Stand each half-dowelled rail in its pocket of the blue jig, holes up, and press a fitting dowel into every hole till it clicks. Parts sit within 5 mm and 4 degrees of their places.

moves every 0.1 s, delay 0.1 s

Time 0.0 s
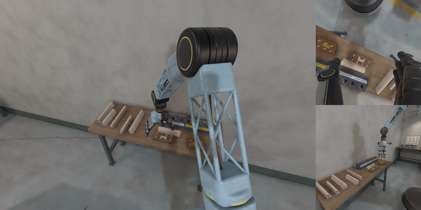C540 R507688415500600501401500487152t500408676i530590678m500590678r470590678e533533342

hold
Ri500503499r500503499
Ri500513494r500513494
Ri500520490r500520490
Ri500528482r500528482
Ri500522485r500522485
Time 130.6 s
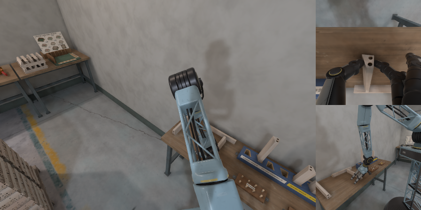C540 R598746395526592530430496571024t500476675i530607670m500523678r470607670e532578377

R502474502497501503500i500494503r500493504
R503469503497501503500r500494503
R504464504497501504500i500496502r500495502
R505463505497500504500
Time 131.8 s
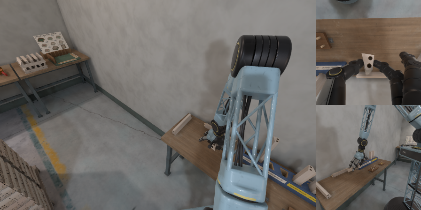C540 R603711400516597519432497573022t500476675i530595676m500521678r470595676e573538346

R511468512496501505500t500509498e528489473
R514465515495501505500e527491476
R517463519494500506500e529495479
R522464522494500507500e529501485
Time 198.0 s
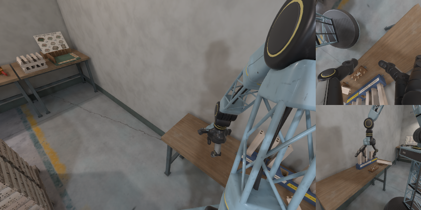C540 R580678371500600500503500600058t500458675i530625657m500539678r470625657e564514308

B499500495
B498500487
B496500477
R501500499 B495500468
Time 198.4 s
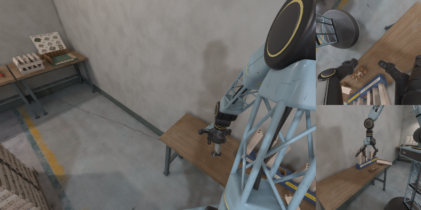C540 R580678371500600500503500600058t500458675i530625657m500539678r470625657e564514308

B493500458
R501500499 B492500450
B490500442
R501500500 B489501436
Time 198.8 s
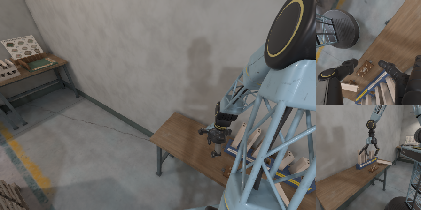C540 R581678371500600500503500600058t500458675i530625657m500539678r470625657e564514308

B488501429
B488501425
B487501422
B487501420
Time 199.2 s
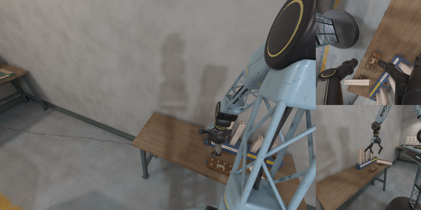C540 R581678371500600499503501600058t500458675i530625657m500539678r470625657e564514308

B486501418
B486501417
B486501419
B487501421
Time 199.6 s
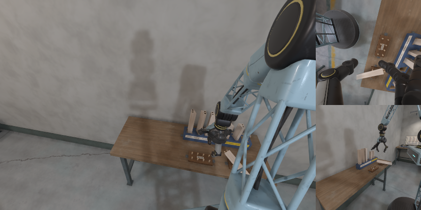C540 R581678371500600500503500600058t500458675i530625657m500539678r470625657e564514308

R500500500 B488501425
B488501429
B489501436
B490501442
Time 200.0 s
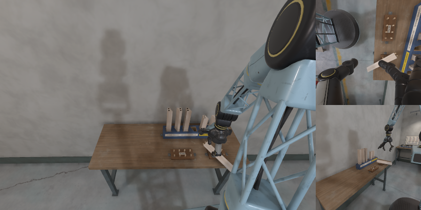C540 R581678371500600500503500600058t500458675i530625657m500539678r470625657e563514308

B492501450
R499500500 B493501458
B494500468
R499500500 B496500477
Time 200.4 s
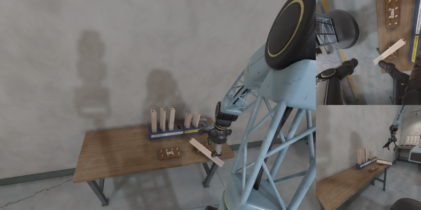C540 R581678371500600500503500600058t500458675i530625657m500539678r470625657e563514308

B498500486
R499500501 B500500492
B505500489
B513500478
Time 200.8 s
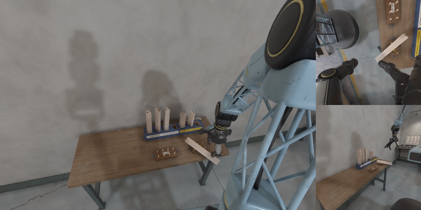C540 R580678371500600500503500600058t500458675i530625657m500539678r470625657e564514308

B521500464
R501501501 B528499451
B534499440
R502500500 B539498432
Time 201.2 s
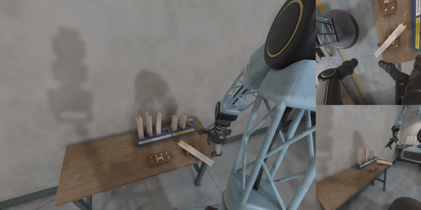C540 R581678371500600500503500600058t500458675i530625657m500539678r470625657e563514306

B541498427
B543497424
B543497425
B541497428
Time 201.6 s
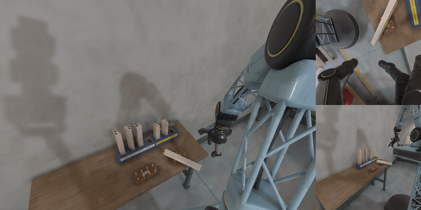C540 R581678371500600500503500600058t500458675i530625657m500539678r470625657e563514306

B537498435
B532498444
B526499455
B519499467
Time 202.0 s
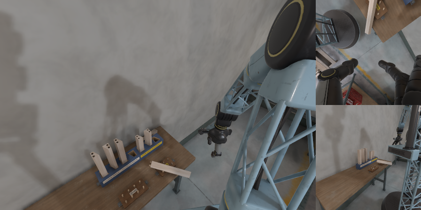C540 R581678371500600499503501600058t500458675i530625657m500539678r470625657e564514307

R499500499 B512500481
hold
R498500500
hold
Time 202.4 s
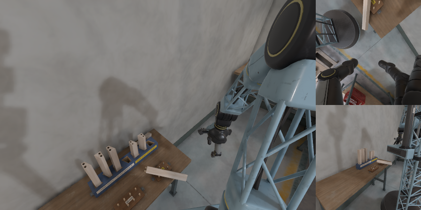C540 R580678371500600499503501600058t500458675i530625657m500539678r470625657e564514308

hold
hold
hold
R498507498502500503500t500498500m500502500
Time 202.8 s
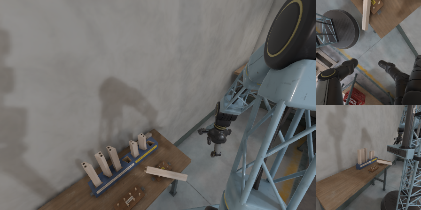C540 R580678371500600500503500600058t500458675i530625657m500539678r470625657e564514308

R497514496503499507500
R496521494504499510500
R495523494506499512500e528509511
R494526493506499513500e533511512
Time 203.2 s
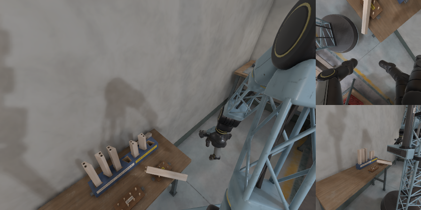C540 R578685369488599505502495600061t500457675i530625657m500541678r470625657e572516311

R494525493506499512500e539514511
R495524494506499512500e546517508
R495523494507499512500e551519505
R495523494506500512500e556523503
